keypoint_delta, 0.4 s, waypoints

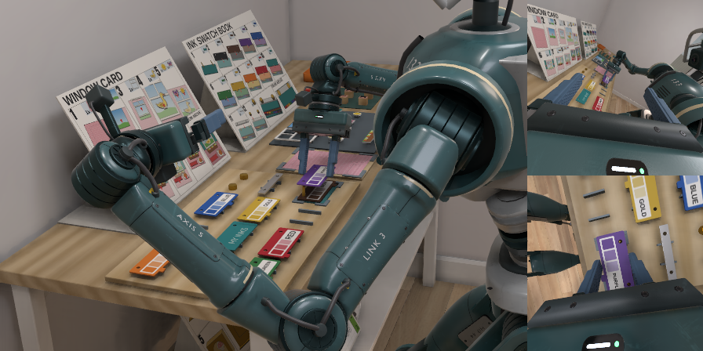R 81 589 1481, -17 89 -42, -93 0 37, 48. L -131 340 1027, 31 7 95, 90 -33 -27, 110. Base. Camera 652, -2 37 93, 100 5 0

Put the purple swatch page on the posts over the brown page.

R500507500494500502505500498 L500500500 B500500500
